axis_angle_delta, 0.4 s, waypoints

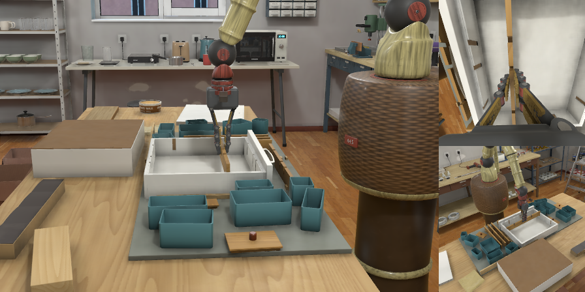R 553 -158 99, -1 1 -100, 95 -32 -1, 9. Base. Camera 1140 1201 509, -38 -89 -27, -92 39 0

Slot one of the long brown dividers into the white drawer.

position: 0.0 0.0 -0.4; rotation: -0.80 0.60 0.09 0.7; gripper: 0.0
base: 0.0 0.0 0.0
